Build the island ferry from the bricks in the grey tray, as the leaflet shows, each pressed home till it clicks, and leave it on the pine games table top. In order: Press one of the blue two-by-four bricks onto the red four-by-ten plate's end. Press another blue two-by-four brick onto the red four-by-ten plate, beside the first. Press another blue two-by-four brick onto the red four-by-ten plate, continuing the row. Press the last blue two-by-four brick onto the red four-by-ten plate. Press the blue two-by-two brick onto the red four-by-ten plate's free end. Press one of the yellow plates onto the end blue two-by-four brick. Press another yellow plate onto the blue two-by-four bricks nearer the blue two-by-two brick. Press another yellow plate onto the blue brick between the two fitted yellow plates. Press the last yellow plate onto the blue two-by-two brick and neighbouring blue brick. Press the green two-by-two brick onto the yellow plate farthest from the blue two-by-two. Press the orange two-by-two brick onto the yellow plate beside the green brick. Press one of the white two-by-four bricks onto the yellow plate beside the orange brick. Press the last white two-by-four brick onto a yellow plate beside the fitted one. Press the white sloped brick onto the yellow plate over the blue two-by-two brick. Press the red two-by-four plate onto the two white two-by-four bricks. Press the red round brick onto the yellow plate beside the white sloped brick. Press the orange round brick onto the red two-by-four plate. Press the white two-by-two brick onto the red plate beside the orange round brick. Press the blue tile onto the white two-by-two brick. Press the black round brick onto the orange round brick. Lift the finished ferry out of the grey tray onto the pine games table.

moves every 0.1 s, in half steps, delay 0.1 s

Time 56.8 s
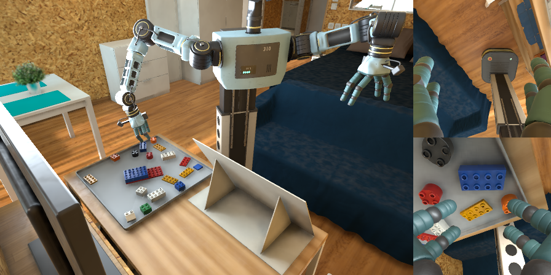C531 R424666528527596506480500598054t519465618i519535618m481535618r481465618e435550560 L631585451500600500403500477112t519566631i519434631m481434631r481566631e661543520

R500542504500498500500
R500552504
R500550502
R500538502
hold
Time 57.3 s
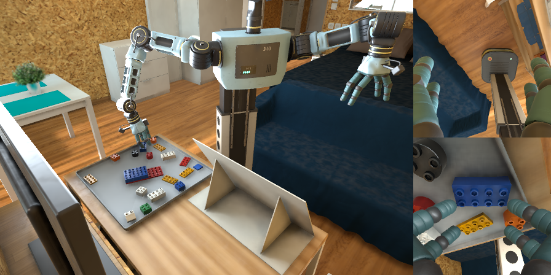C531 R424676528528596506479500598054t519465618i519535618m481535618r481465618e432557556 L630585451500600500403500477112t519566631i519434631m481434631r481566631e661543520

hold
hold
hold
R500502502
Rt500507494m500492494r500507494
Rt500511491m500489491r500511491
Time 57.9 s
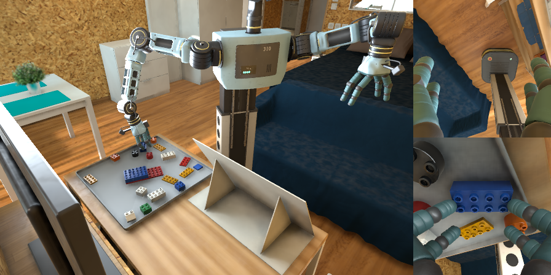C531 R424677528527596506479500598052t519467616i519535618m481533617r481467617e432557555 L631585451500600500403500477112t519566631i519434631m481434631r481566631e661543520

Rt500510493m500490492r500510492
Rt500501501i500492498m500497501r500503501
Rt500500503i500490497m500499504r500501504
Rt500506497i500484491m500495498r500505498
Rt500509494m500493495r500507495
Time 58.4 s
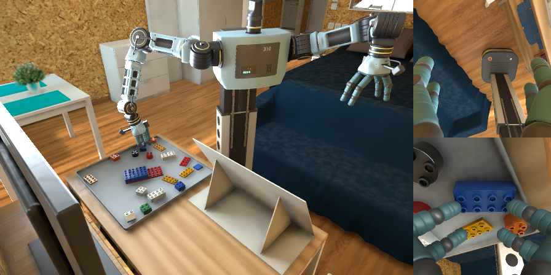C531 R424677529527596506479500598046t519470614i519533616m481523612r481477612e432557555 L631585452500600500403500477112t519566631i519434631m481434631r481566631e661543520

Rr500507495
R502498500t500510494i500485492m500496497
R502486502t500511494i500484492
R504470498t500511493i500483491m500498499r500502499
R509444483e513464513
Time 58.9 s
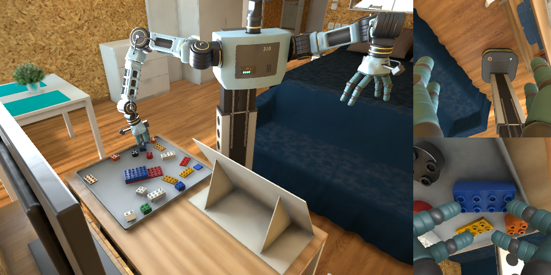C531 R424675528527596506479500598046t519471613i519534616m481518608r481482608e432556556 L630585451500600500403500477112t519566631i519434631m481434631r481566631e661543520

R518430459500496500500t500512493i500481490m500497499r500502499e512460507
R530442424500494500500t500512493i500479489r500503499
R542466393500490500500
R549488373500488498500t500513492i500478488m500498499r500503499
R552496367500488498500t500512493i500479489m500499500r500500499
